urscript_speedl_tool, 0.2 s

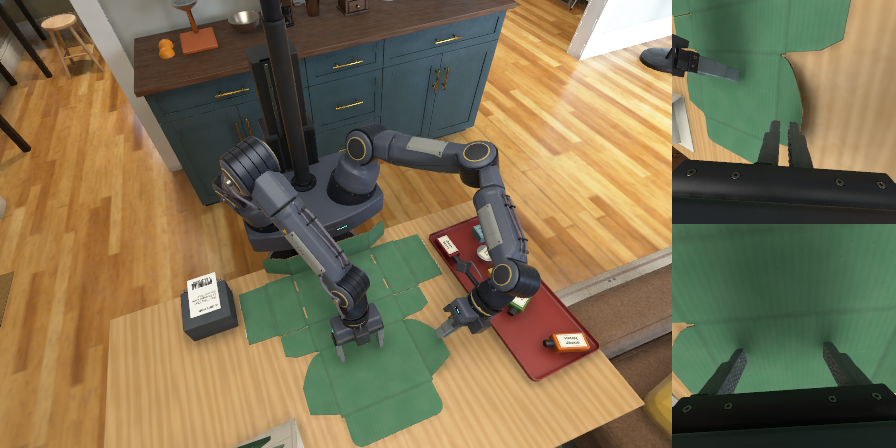R 6 875 299, 9 97 -24, 94 0 35, 90. L 201 829 318, -51 85 -14, 80 52 28, 9. Base. Camera 901, -5 78 62, 100 6 0

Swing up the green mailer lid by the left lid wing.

speedl(in_tool([0.255, -0.030, -0.071, 0.00, 0.00, 0.00]), a=5) # right
rq_move(46) # right
speedl(in_tool([-0.046, 0.027, -0.008, 0.50, 0.20, 0.02]), a=5) # left
rq_move(211) # left
set_base([0.000, 0.000, 0.00])
